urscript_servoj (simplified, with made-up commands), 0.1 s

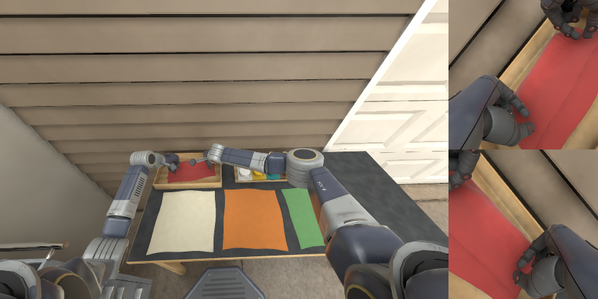R joints 2 70 -99 54 48 -44 53, 615 59 31, 0 0 -100, 94 34 0, 0, tips 15 37 123, 16 55 124, 6 44 74, -10 40 66, -21 39 59. L joints 38 35 -44 74 34 -64 -18, 593 234 35, 0 0 -100, -94 35 0, 1, tips 15 -36 125, 16 -59 125, 6 -44 75, -10 -41 66, -21 -39 59. Torso joints 610. Base. Camera 115 -2 673, 69 -3 -72, -4 -100 0
right: servoj([0.0325, 1.2252, -1.7294, 0.9354, 0.8402, -0.7668, 0.9191])
right: rq_move(255)
right: set_thumb([0.015, 0.037, 0.123])
right: set_index([0.016, 0.055, 0.124])
right: set_middle([0.006, 0.044, 0.074])
right: set_ring([-0.010, 0.040, 0.066])
right: set_little([-0.021, 0.039, 0.059])
left: servoj([0.6572, 0.6049, -0.7620, 1.2883, 0.5939, -1.1115, -0.3106])
left: rq_move(254)
left: set_thumb([0.015, -0.036, 0.125])
left: set_index([0.016, -0.059, 0.125])
left: set_middle([0.006, -0.044, 0.075])
left: set_ring([-0.010, -0.041, 0.066])
left: set_little([-0.021, -0.039, 0.059])
set_torso([0.610])
set_base([0.000, 0.000, 0.0000])

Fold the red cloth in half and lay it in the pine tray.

right: servoj([0.0412, 1.2126, -1.7361, 0.9578, 0.8100, -0.7693, 0.9485])
right: rq_move(253)
right: set_thumb([0.015, 0.035, 0.125])
right: set_index([0.016, 0.058, 0.126])
right: set_middle([0.006, 0.044, 0.075])
right: set_little([-0.021, 0.039, 0.060])
left: servoj([0.6631, 0.5844, -0.7644, 1.2832, 0.5875, -1.0923, -0.3226])
left: set_index([0.016, -0.059, 0.126])
left: set_middle([0.006, -0.043, 0.074])
left: set_little([-0.021, -0.039, 0.060])
set_base([0.000, 0.000, -0.0001])
